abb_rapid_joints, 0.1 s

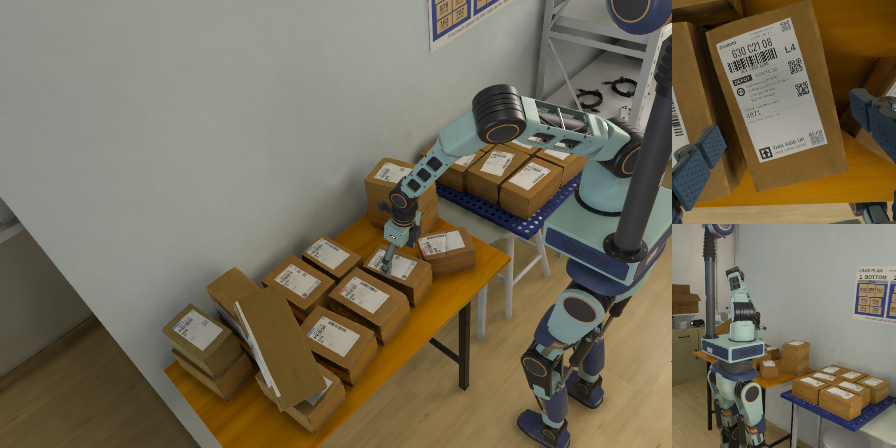R joints -66 54 -29 103 43 25 0, 431 343 869, 17 3 -99, 18 -98 1, 119. Torso joints 454. Base. Camera -333 1048 2027, 60 -41 -68, -67 -72 -16
MoveAbsJ [-66.0,53.6,-29.2,103.2,42.9,25.1,-0.2], vmax, fine, tool0;
g_MoveTo 119.0;
Set_torso [453.6];
Set_base [0.0,0.0,0.0];

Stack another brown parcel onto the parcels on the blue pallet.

MoveAbsJ [-63.9,56.2,-26.7,102.1,44.4,22.4,-1.7], vmax, fine, tool0;
Set_base [0.0,0.2,0.0];
